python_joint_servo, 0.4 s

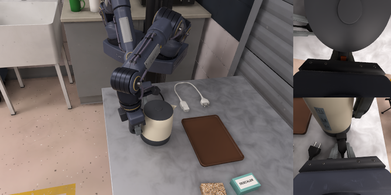R joints -49 69 -12 79 102 -1 72, 533 261 24, 49 51 -70, 73 -68 2, 26. L joints 1 64 -8 36 -20 85 136, 645 298 58, -12 12 -98, 68 74 1, 20. Torso joints 504. Camera 1094 533 648, -69 -32 -66, -46 89 5
right.servo_j([-0.853, 1.208, -0.204, 1.386, 1.787, -0.017, 1.257])
right.gripper.move(0.026)
left.servo_j([0.020, 1.118, -0.142, 0.634, -0.355, 1.486, 2.378])
left.gripper.move(0.020)
torso.move(0.504)

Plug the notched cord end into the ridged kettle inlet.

right.servo_j([-0.865, 1.233, -0.224, 1.338, 1.795, -0.021, 1.275])
right.gripper.move(0.000)
left.servo_j([0.027, 1.136, -0.131, 0.604, -0.321, 1.555, 2.405])
left.gripper.move(0.000)
